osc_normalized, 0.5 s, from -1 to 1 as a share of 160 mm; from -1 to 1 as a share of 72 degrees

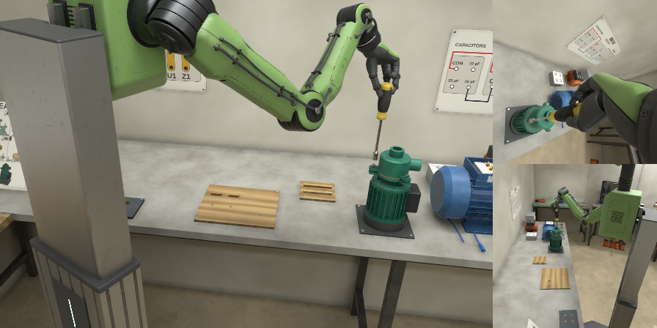R 609 -389 412, -9 -32 -94, 97 -25 0, 24, tips 15 28 124, 24 66 125, 5 68 125, -10 43 55. Base. Camera -530 -760 767, 72 52 -46, 60 -80 2

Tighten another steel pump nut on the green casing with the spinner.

[0.000, 0.004, -0.015, 0.000, 0.000, 0.000, 0.81, -0.008, 0.001, -0.001, 0.000, 0.000, 0.000, 0.000, -0.006, -0.006, 0.000, 0.000, 0.000, 0.000, 0.000, 0.000]
